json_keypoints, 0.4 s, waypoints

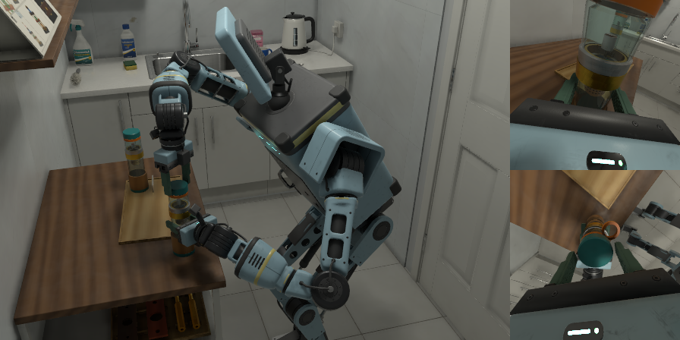R 483 43 232, 0 1 -100, -83 -55 -1, 70. L 486 33 107, 29 -94 -15, -96 -29 -1, 58. Base. Camera 776 1268 939, -35 -81 -47, -91 41 -2
{"right": {"points": [482.4, 41.2, 352.1, 520.4, 67.8, 232.6, 445.3, 18.2, 231.6]}, "left": {"points": [451.1, 145.9, 125.2, 449.0, 21.2, 106.6, 523.1, 43.9, 107.1]}, "base": [0.0, 0.0, 0.000]}

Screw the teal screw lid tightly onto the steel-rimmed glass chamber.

{"right": {"points": [468.2, 30.5, 384.6, 506.2, 57.1, 265.1, 431.2, 7.4, 264.1]}, "left": {"points": [450.3, 144.5, 121.3, 434.9, 15.9, 101.2, 535.8, 46.9, 102.9]}}
